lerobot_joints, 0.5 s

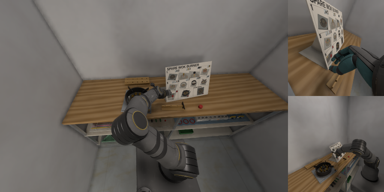R joints -77 47 -79 124 8 21 94, 496 -44 126, 43 -1 -90, 17 -98 9, 14, tips 13 26 104, 20 52 105, 5 53 105. Torso joints 525. Base. Camera 16 154 693, 65 -5 -76, -7 -100 0
{"j1.pos": -77.2, "j2.pos": 47.2, "j3.pos": -78.6, "j4.pos": 123.6, "j5.pos": 8.2, "j6.pos": 20.7, "j7.pos": 94.3, "grip.pos": 17, "thumb_x.pos": 12.6, "thumb_y.pos": 26.1, "thumb_z.pos": 104.0, "index_x.pos": 20.2, "index_y.pos": 52.3, "index_z.pos": 105.4, "middle_x.pos": 5.0, "middle_y.pos": 52.8, "middle_z.pos": 105.3, "t1.pos": 525.1, "forward.pos": 0.0, "left.pos": 0.0, "turn_left.pos": 0.0}

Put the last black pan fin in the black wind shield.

{"j1.pos": -63.7, "j2.pos": 44.8, "j3.pos": -80.5, "j4.pos": 133.6, "j5.pos": 9.1, "j6.pos": 9.3, "j7.pos": 91.9, "grip.pos": 17, "thumb_x.pos": 12.7, "thumb_y.pos": 25.5, "thumb_z.pos": 104.0, "index_x.pos": 20.3, "index_y.pos": 52.3, "index_z.pos": 105.4, "middle_x.pos": 5.0, "middle_y.pos": 52.9, "middle_z.pos": 105.3, "t1.pos": 525.1, "forward.pos": -0.1, "left.pos": 0.2, "turn_left.pos": 0.0}
